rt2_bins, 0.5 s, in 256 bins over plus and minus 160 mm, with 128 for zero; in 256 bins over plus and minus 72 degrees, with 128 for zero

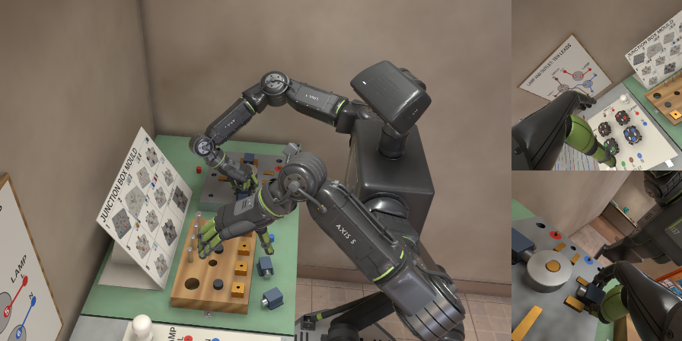R 406 -212 76, -14 0 -99, -99 -1 14, 28, tips 14 25 124, 24 68 125, 6 68 126, -10 43 56, -22 42 51. L 352 391 471, 0 0 -100, -100 0 0, 96, tips 15 12 123, 21 -106 124, 4 -106 125, -13 -107 122, -28 -104 102. Base. Camera 278 1019 1173, 6 -77 -63, -99 -10 3

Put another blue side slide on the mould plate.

0 128 115 129 128 128 128 219 128 128 128 128 128 128 128 128 128 128 128 128 128 128 128 128 128 128 128 128 128 0 128 128 128 128 128 128 128 128 128 128 128 128 128 128 128 128 128 128
